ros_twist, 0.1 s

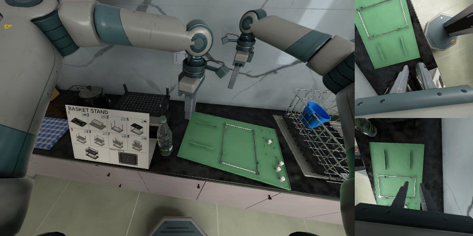R 721 -271 1171, 0 -1 -100, 91 -41 0, 34. L 508 -44 1171, 0 -1 -100, -91 42 -1, 34. Base. Head 0 46. Camera 141 9 1524, 69 0 -72, 0 -100 1

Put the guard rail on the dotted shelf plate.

right_twist: {linear: {x: -0.004, y: -0.019, z: -0.002}, angular: {x: 0.00, y: 0.00, z: 0.00}}
right_gripper: {position: 0.034}
left_twist: {linear: {x: -0.004, y: -0.019, z: 0.001}, angular: {x: 0.03, y: -0.01, z: 0.00}}
left_gripper: {position: 0.034}
cmd_vel: {linear: {x: -0.065, y: -0.214}, angular: {z: 0.08}}
head: {pan: 0.00, tilt: 0.00}
